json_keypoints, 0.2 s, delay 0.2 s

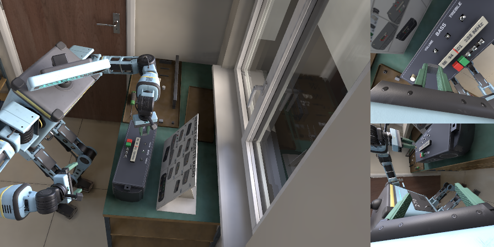R 394 -327 233, -5 85 -52, 37 -47 -80, 108. L 516 72 169, 0 0 -100, -77 -64 0, 23. Base. Camera 939 -900 1461, -15 65 -75, 92 36 13
{"right": {"points": [399.6, -429.2, 295.2, 370.1, -296.9, 284.0, 417.4, -357.1, 181.2]}, "left": {"points": [516.5, 71.5, 288.5, 499.6, 57.8, 168.5, 532.9, 85.7, 168.5]}, "base": [0.0, 0.0, 0.000]}

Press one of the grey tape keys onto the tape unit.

{"right": {"points": [399.5, -429.4, 294.9, 370.0, -297.1, 283.8, 417.3, -357.3, 180.9]}, "left": {"points": [478.6, -10.4, 286.8, 461.8, -16.7, 166.8, 495.3, -5.1, 166.7]}, "base": [0.1, 0.1, 0.000]}
